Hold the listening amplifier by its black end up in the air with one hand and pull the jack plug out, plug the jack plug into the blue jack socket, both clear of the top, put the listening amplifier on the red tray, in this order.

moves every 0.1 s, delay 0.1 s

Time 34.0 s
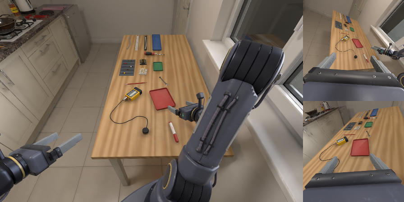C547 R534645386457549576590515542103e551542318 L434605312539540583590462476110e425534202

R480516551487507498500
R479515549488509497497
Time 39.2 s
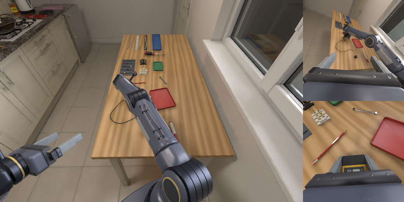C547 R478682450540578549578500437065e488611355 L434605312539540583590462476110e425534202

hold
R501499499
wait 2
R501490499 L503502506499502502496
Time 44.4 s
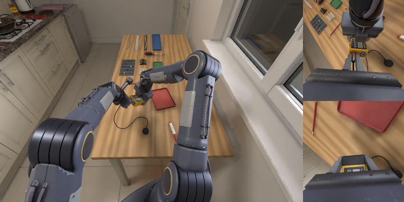C547 R483665409475594521567533434065e540565347 L469645391518579558567533434012e459566284

hold
hold
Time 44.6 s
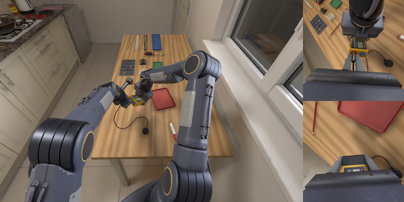C547 R483665409474594521567533434065e540565347 L469645391518579558567534434012e459566284

R500498498
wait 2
L498496495
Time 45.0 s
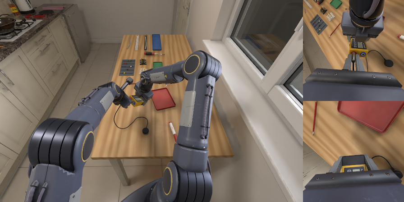C547 R483665409474594521567533434065e540565347 L469645391518579558567534434012e459566284

L496493491
L494489487
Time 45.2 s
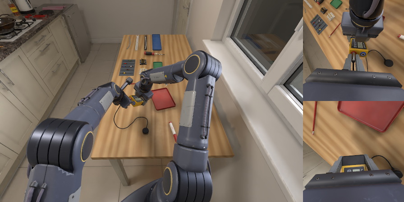C547 R482664408473594521568534434065e540564347 L469644390517579558567534434012e458565284

L493486485
L492486485
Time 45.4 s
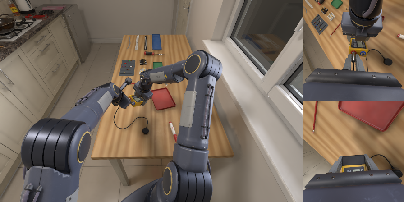C547 R482664407473594521568534435065e541564347 L468642388518579559567534434012e458562282

L493487486
L495491490
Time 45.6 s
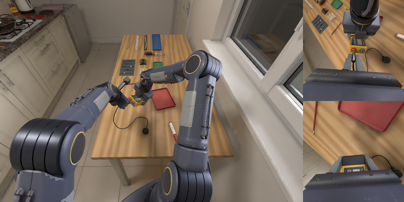C547 R483665409474594521567533434065e540565347 L466640385518579558567534434012e456559280

L498495495
hold
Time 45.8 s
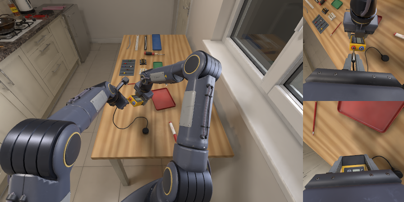C547 R483665409474594521567533434065e540565347 L466639384518579558567533434012e456558279

L499499498
L499499498
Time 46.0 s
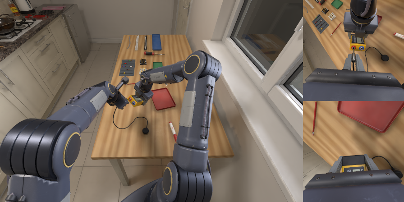C547 R483665409474594521567533434065e540565347 L466639384518579558567533434012e456558279

hold
hold
hold
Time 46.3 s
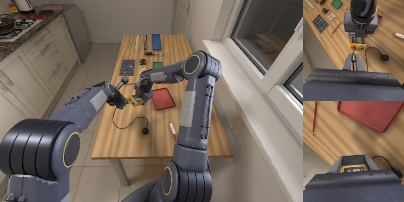C547 R483665409474594521567533434065e540565347 L466639384518579558567533434012e456558279

hold
L504501495
L508503490
L511504488
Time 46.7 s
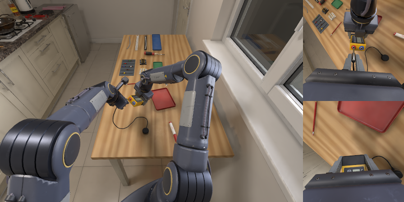C547 R483665409474594521567533434065e540565347 L467639383518579558567533434012e457557278

L511505488
L509504490
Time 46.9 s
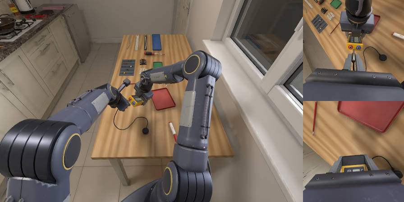C547 R483665409474594521567533434065e540565347 L469640381518579558567533434012e458557277

L505503494
L503502498
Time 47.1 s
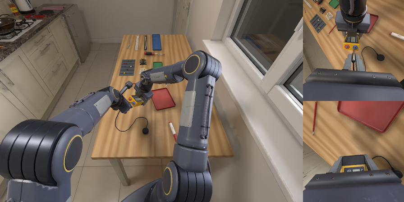C547 R483665409474594521567533434065e540565347 L471641379518579558567533434012e458556277

L503502500
L503502502
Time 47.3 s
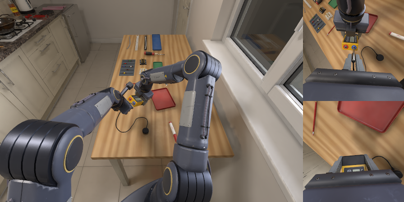C547 R483665409474594521567533434065e540565347 L471642380518579558567533434012e459557277

L503503504
L503505505
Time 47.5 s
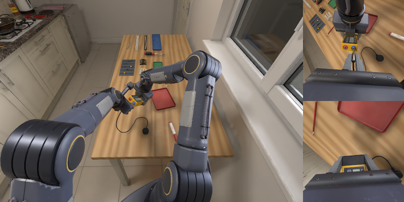C547 R483665409474594521567533434065e540565347 L472643380518579558567533434012e460558278

L504507507
L505507508
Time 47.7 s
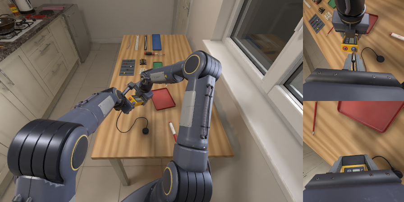C547 R483665409474594521567533434065e540565347 L473644382518579558567533434012e460560279

L505508508
L505509509
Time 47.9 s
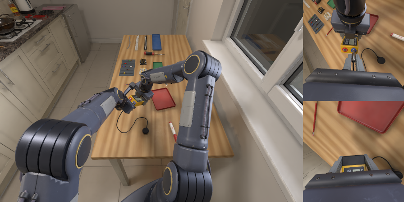C547 R483665409474594522567534434065e540565347 L474646384518580558567533434012e461561281

L506510509
L506511510
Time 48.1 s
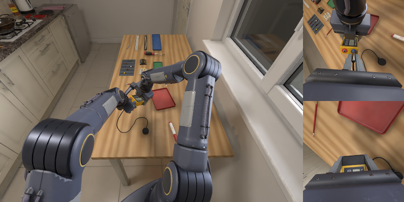C547 R484666410475594522567534433065e540565347 L474647385518579558567533434012e461563282

L506510510
L505507507
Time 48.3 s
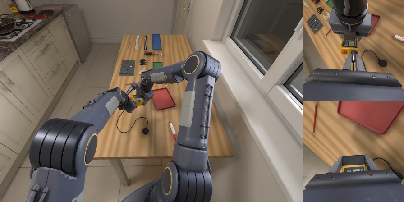C547 R484666410475594522567534434065e540565347 L475649387518580558567533434012e462565283

L503504504
L501501500
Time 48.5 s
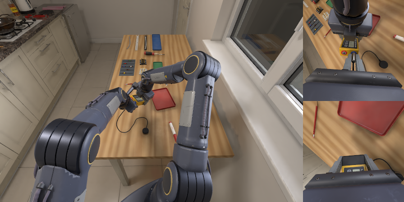C547 R484666410475594522567534433065e540565347 L476649387518580558567533433012e463566283

L499498496
L497494493
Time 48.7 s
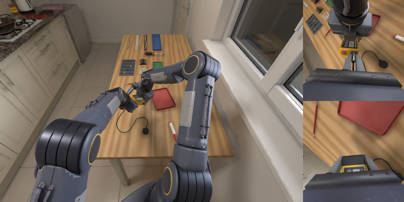C547 R484666410475594522567534433065e540565347 L475649387518580558567533434012e462565283

L497493492
L498494494
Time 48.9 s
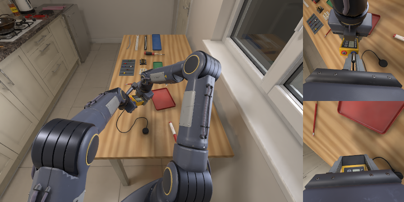C547 R483665409474594521567533434065e540564347 L474648385517580558567533434012e462563282

hold
hold
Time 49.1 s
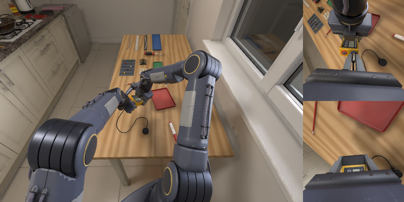C547 R483664408474594521567533434065e540564347 L474647385517580558567534434012e462563282

L500498498501500499524
L501499499
L501499499
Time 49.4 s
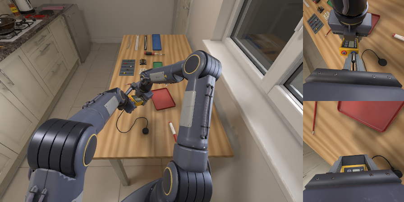C547 R483664408474594521567533434065e540564347 L474647385517579558567534434012e462563282

hold
hold
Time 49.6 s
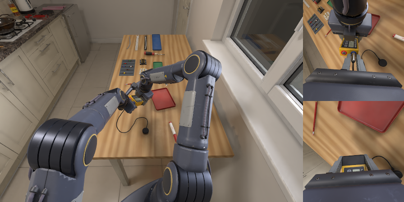C547 R483665409474594521567533434065e540565347 L475647385518579558567534434031e462563282

hold
hold
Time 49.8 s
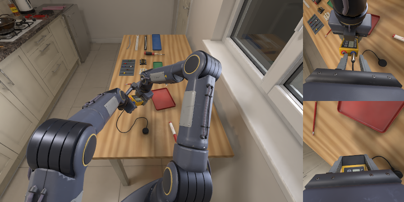C547 R483665409474594521567533434065e540565347 L475647385518579559567534434036e461563282

L500499499
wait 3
L500491495
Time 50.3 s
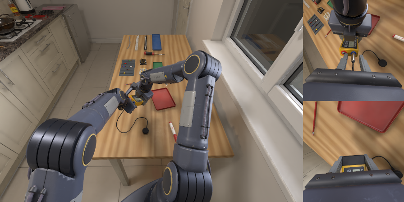C547 R483665409474594521567533434065e540565347 L475647385518579559567533434036e461563282

R500498499 L501482490
R503498502501498499500 L502470483
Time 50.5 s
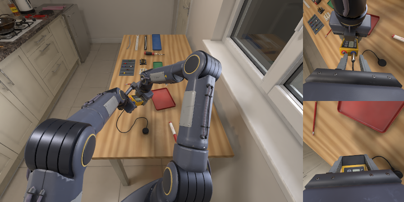C547 R483665409474594521567533434065e540565347 L475644384518579559567534434036e462561280

R507498506503495497500 L502463476
R512498511506491495500 L501459471
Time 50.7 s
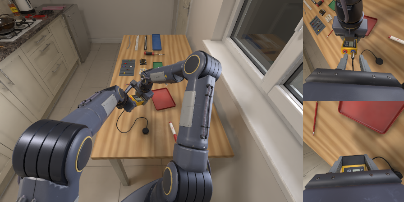C547 R484665410475594522570533436065e541565347 L475637380518579559567534434036e462555275

R515498515508488493500 L501462469
R517497518509487493500 L501471475
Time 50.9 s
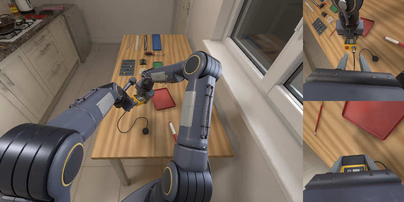C547 R487665413478594525576533445065e541565348 L475629374518579559567534434036e462549268

R517497520510487492500 L501480482
R518498521510486492500 L500489490
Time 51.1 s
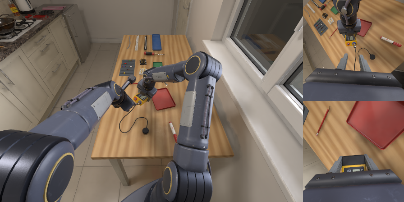C547 R491664418480593530583532455065e542566348 L476625370518579559567534434036e462546264

R517498519510486492500
R518497520510486492500
